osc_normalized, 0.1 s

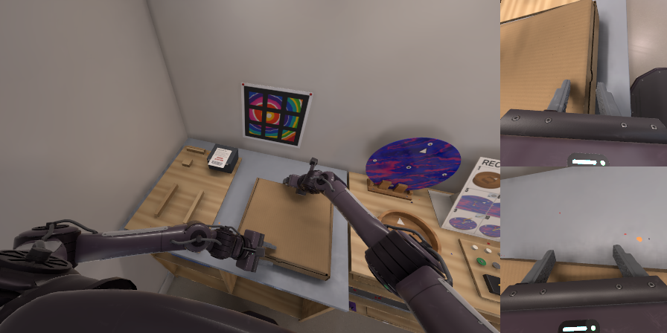R 696 -11 848, 50 24 -83, 13 -97 -20, 90. L 362 25 875, 28 -64 -71, -93 -1 -36, 41. Base. Head 17 49. Camera 131 24 1580, 63 20 -75, 30 -95 0

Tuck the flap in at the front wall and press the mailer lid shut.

[0.000, 0.000, 0.000, 0.000, 0.000, 0.000, -0.64, -0.002, 0.001, -0.037, 0.000, 0.000, 0.000, 0.27, 0.000, 0.000, 0.000, 0.000, 0.000]
